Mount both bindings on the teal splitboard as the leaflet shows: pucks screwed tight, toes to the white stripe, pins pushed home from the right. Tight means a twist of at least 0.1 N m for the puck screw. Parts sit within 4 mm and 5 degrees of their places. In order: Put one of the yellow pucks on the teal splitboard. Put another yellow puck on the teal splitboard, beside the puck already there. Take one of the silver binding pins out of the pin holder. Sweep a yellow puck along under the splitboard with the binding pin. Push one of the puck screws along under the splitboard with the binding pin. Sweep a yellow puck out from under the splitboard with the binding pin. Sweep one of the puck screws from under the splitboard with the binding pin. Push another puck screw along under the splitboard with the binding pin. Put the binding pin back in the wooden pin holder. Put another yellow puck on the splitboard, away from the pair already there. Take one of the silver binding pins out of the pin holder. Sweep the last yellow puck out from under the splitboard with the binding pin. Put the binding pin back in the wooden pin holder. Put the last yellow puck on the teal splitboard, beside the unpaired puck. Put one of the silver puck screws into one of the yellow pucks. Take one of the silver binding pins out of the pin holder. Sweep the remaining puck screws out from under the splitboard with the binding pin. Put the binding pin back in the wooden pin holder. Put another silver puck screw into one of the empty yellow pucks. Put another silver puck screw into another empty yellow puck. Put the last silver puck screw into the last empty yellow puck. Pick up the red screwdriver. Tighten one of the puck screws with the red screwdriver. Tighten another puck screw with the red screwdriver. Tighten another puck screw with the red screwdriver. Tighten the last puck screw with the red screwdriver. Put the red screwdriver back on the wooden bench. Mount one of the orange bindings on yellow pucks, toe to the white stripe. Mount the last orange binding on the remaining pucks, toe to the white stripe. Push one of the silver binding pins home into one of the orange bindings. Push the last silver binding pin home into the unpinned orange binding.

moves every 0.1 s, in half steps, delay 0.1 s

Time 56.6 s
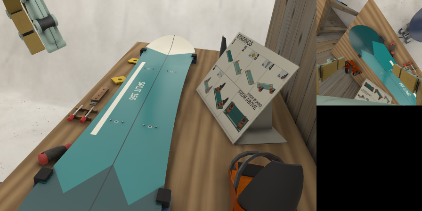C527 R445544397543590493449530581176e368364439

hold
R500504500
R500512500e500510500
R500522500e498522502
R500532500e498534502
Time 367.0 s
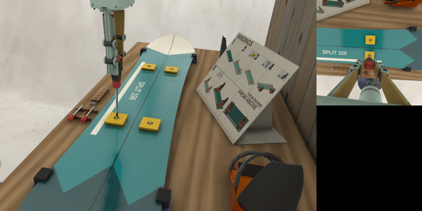C527 R471570457502600502482502402031e377414472

R500500498500422500500
R500500498500420500500
R502500498500418500500
R502500498500418500500
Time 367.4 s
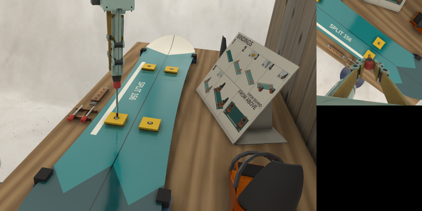C527 R472571457501600503540502408031e378414471

R502500498498418498500
R502500498498418498500
R502498498500418500500
R504500499500418500500
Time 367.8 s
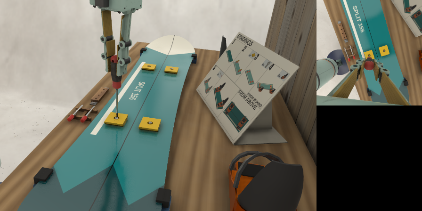C527 R472571456500600503586501448031e379415471

R504500501500416500500
R502498500500416500500
R502498500500416500500
R502500500500420500500
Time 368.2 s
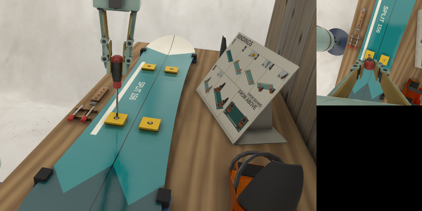C527 R473571456498600502600502508031e381415471

R502510502500448500500
R502518500500484500500
R500516498500528500500
R496508497500566500500
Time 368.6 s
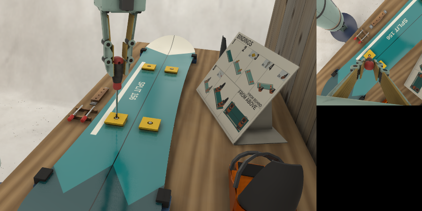C527 R473572457497600501590502543031e383416471

R496508499500584498500
R496508499500586500500
R498508502500586500500
R498508502500586500500
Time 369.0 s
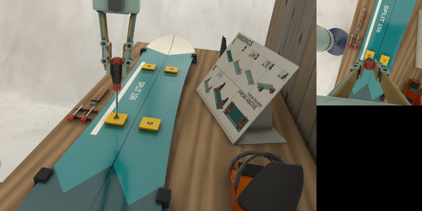C527 R472572456499600502600501493031e382416470

R498508502500586500500
R498508502500586500500
R498508502500584498500
R497508504500584498500
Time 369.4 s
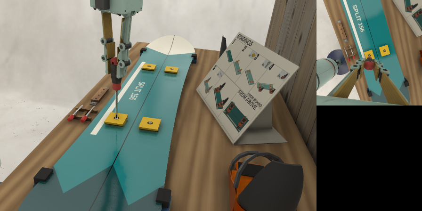C527 R472572456500600503577502436031e380415470

R499508504500582498500
R499508504500582500500
R499508504500582500500
R500508502502584498500
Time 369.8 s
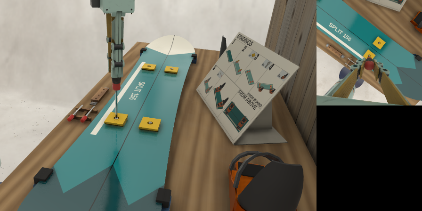C527 R471572457502600502527501404031e379415471

R500508502502582498500
R502508502502580498500
R501508504500580500500
R501508504500580498500
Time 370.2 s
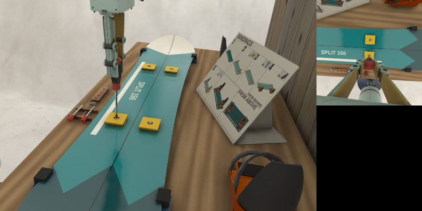C527 R471572457503600501468501405031e378414472

R502508502502580498500
R502508502502580498500
R504508503502580498500
R503508505500578498500
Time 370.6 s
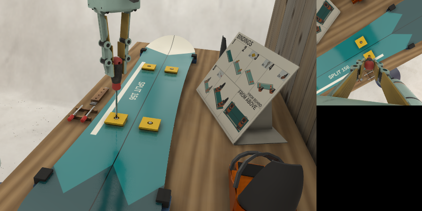C527 R472572458502600499421501439031e378414473

R504508503502578498500
R504508503503580496500
R504508501503582496500
R504508501503582496500
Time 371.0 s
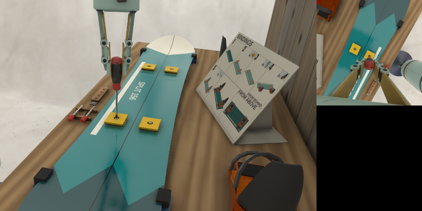C527 R472572458501600497400501492031e379415473

R506508499500584498500
R504508499501584496500
R504508499501582496500
R502508498501582496500
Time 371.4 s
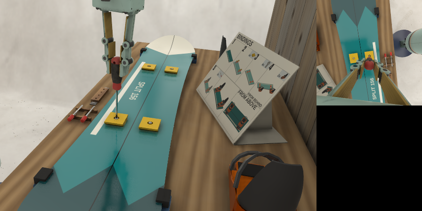C527 R473572459499600497413501550031e381415473

R504508499500586498500
R504508499498576498500
R502508498498544498500
hold
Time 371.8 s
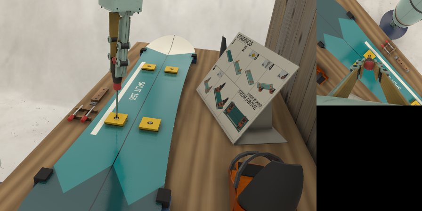C527 R473572458498600498456501590031e382416473

hold
hold
R502496498498488500500
R502488500498470500500
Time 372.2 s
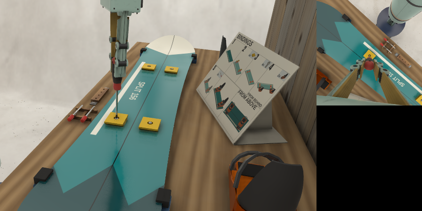C527 R473572458498600498461501592031e382416473

R500486500498448500500
R495494503498428498500
R496498501500420500500
R498498502500418500500
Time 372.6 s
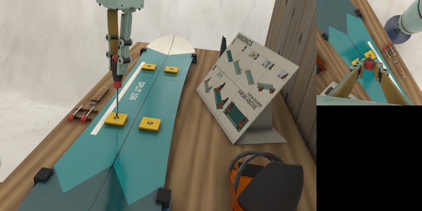C527 R473571458499600496430502572031e380415473

R498500500500418500500
R496500499500420500500
R496500499500422500500
R496500499500422500500
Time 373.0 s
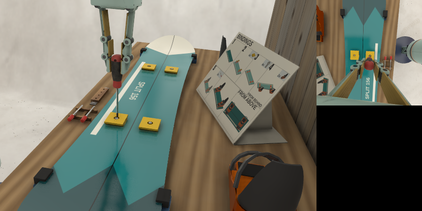C527 R472571459502600497402502519031e378414474

R498500500500422500500
R498498500500422500500
R498500500500422500500
R496500497500424500500
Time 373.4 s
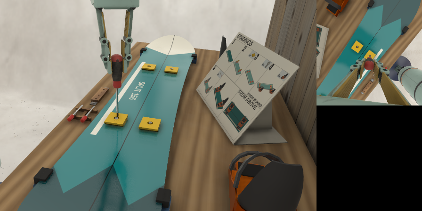C527 R472571458504600498408503462031e377414473

R498500498500424500500
R498498498500424500500
R499500496498424500500
R499500496498424500500
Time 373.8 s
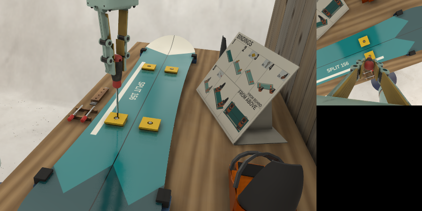C527 R471571458504600501449503414031e376413472

R498500498500424500500
R500500498500424500500
R501500496500422500500
R501500496498422500500
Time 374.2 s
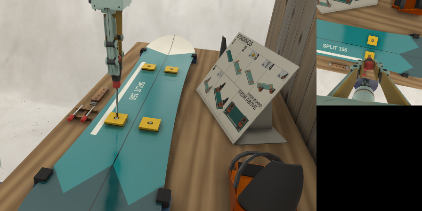C527 R471571457504600502496502400031e376414471

R503500496498420500500
R502500498500420500500
R502500498500422500500
R502500498500422500500
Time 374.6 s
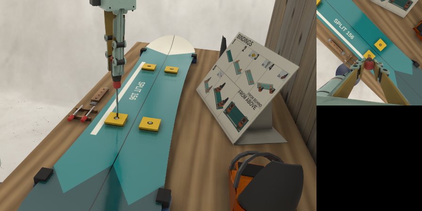C527 R472571457502600503553502415031e378414471

R502500498500420500500
R504500499500418500500
R504498499500416500500
R504498501498416500500
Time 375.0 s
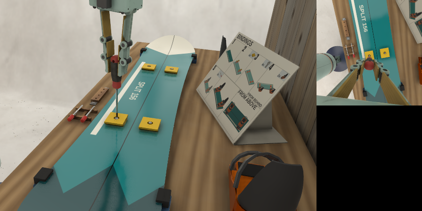C527 R472571456500600504591502460031e380415470

R502500500498416500500
R502500500500416500500
R504500501500416500500
R504506503500434500500
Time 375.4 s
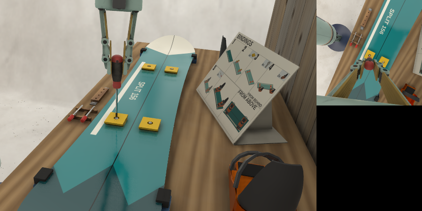C527 R473571456497600502598502521031e382416471

R500516502500468500500
R498516500500512500500
R498508498500554498500
R498506498500578498500
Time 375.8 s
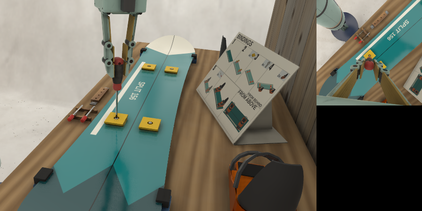C527 R473572457497600502589502545031e383416471

R498506498500586500500
R498506500500586500500
R496506501500586498500
R496506501500586498500
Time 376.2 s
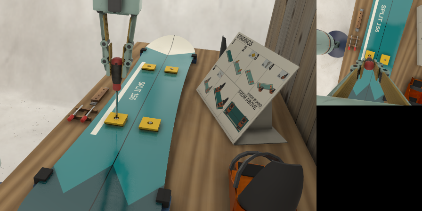C527 R473572456498600503599503487031e382416470

R498506502500584498500
R500506502500582500500
R500506502500582500500
R498506502500584498500
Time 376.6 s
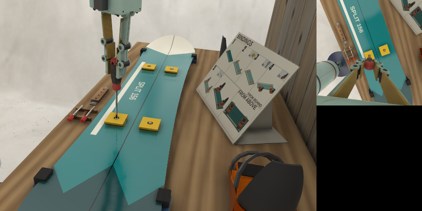C527 R472572457501600503568502427031e380415470

R498506502500584498500
R499506504500582498500
R501506504500580500500
R499506504500580500500
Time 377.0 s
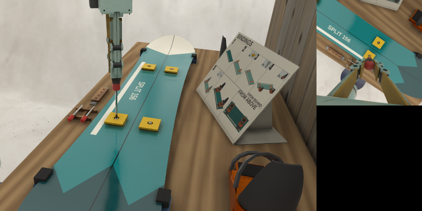C527 R471572457503600502522502402031e378414471

R500506502502580498500
R500506502502580498500
R502506502502580500500
R501506504500580500500
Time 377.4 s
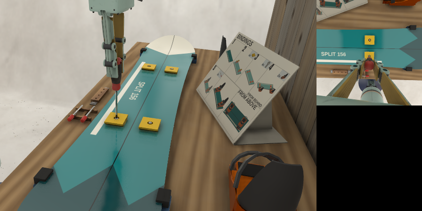C527 R471573457504600501465502407031e377414472

R501506504502580498500
R502506502502580498500
R504506503502580498500
R506506503502580498500
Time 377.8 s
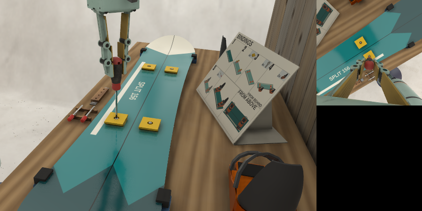C527 R471573458503600498419502442031e378414473

R504506503500580498500
R504506501501580496500
R504506501503580496500
R506506499503580496500
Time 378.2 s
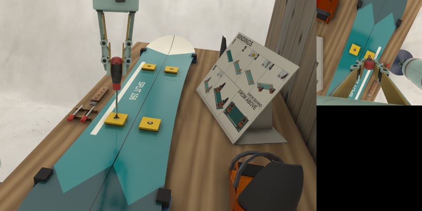C527 R472573459501600496400501503031e380415473

R506506499500582498500
R504506499500582498500
R502506498499582496500
R502506498499584496500
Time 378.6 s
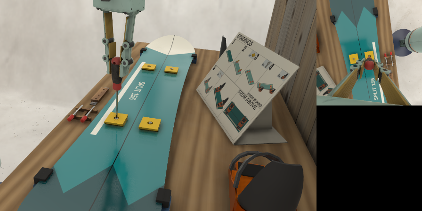C527 R473573458499600497419501559031e382416473

R505506497500586498500
R505506497500568498500
R502506498500534498500
R500506500499510496500
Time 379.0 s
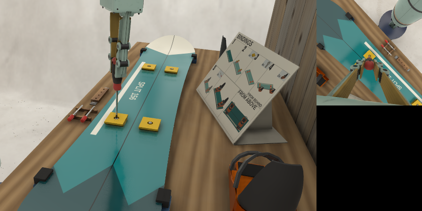C527 R473573458497600498457500590031e383416473

hold
hold
R502496500498486500500
R502486500498470500500
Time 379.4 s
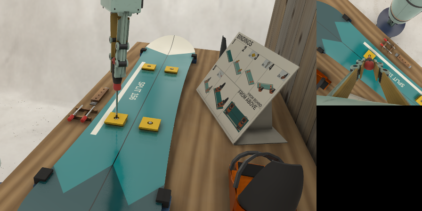C527 R473573458498600498460501592031e383416473

R500486502498446500500
R498494502500426500500
R498500502500418500500
R496498501500418500500
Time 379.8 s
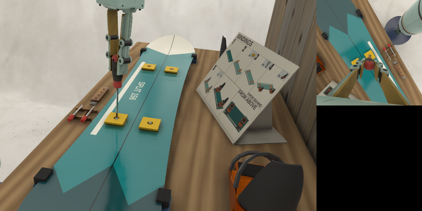C527 R473571458499600496429502571031e381415473

R496498501500418500500
R498500502500420500500
R496500499500420500500
R496500499500420500500
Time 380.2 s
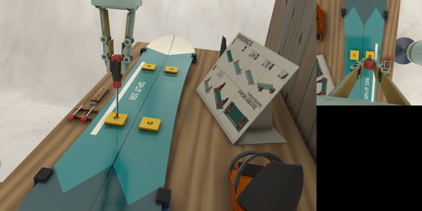C527 R473571459501600496401502517031e379414474

R496500499500422500500
R498500500500424500500
R496498497500424500500
R496498497500424500500
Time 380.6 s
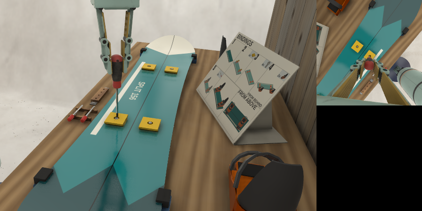C527 R472571459503600497408502460031e377414473

R498500498500424500500
R498500498498424500500
R498500498498424500500
R498498498500424500500
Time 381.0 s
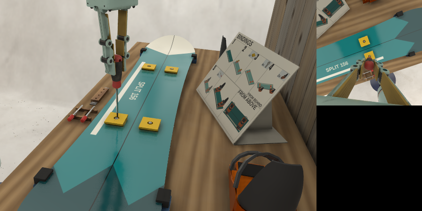C527 R471571458504600499445502417031e376413473

R501500496500424500500
R501500496500424500500
R501500496500424500500
R501500496500424500500
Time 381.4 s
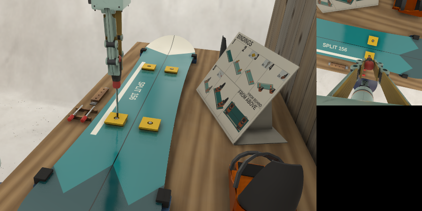C527 R471571457504600502498502400031e376413472

R501500496500422500500
R501500496498422500500
R502500498498422500500
R504500499500420500500
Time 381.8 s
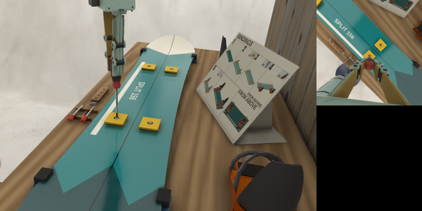C527 R471571457503600504553502415031e377414471

R504500499500418500500
R502500498500418500500
R502500498500418500500
R504498499500416500500
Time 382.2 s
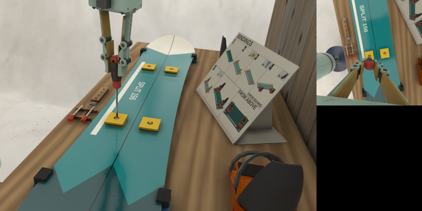C527 R472571456500600504592502461031e379415470

R504498501500416500500
R504500501500416500500
R504502501500416500500
R502506500500434500500
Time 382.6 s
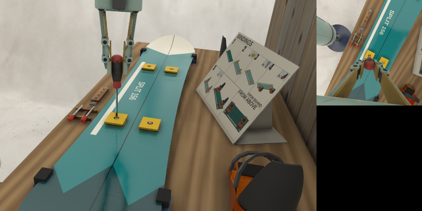C527 R473571456497600504598502522031e382416470

R500514502500468498500
R500516500500512498500
R498510500500554500500
R498506498500578500500
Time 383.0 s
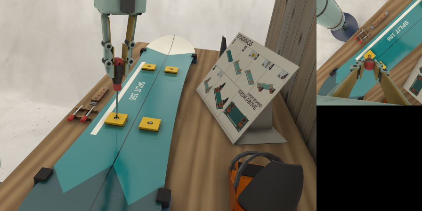C527 R473573456497600503589501545031e383416470

R496506499500586500500
R496506499500586500500
R496506501500586500500
R498506502500584500500
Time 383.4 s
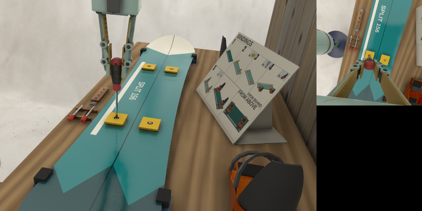C527 R472573456499600504599502487031e382416470

R498506502500584500500
R498506502500582498500
R498506502500582498500
R498506502500580498500
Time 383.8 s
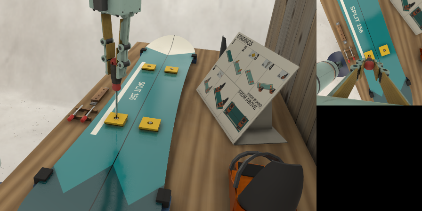C527 R472573456501600504574502433031e380415470

R500506502502580500500
R500506502500578498500
R499506504500578498500
R499506504500578498500
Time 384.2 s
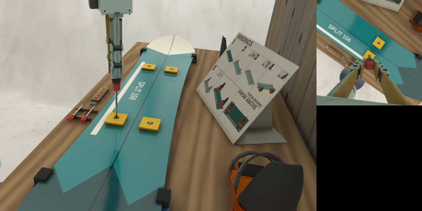C527 R471573457503600503525502403031e378414471

R502506502502578498500
R502506502502576500500
R501506504502576500500
R501506504500578498500
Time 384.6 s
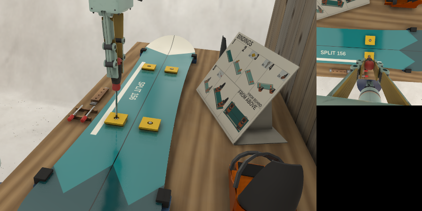C527 R471573458504600500469501405031e377414472

R501506504502578498500
R502506502502578498500
R502506502502576498500
R504506503502576498500
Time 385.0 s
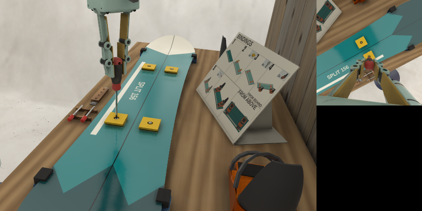C527 R472573458503600497423501437031e378414473

R504506503502578498500
R504506501502578498500
R504506501503580496500
R504506501503580496500
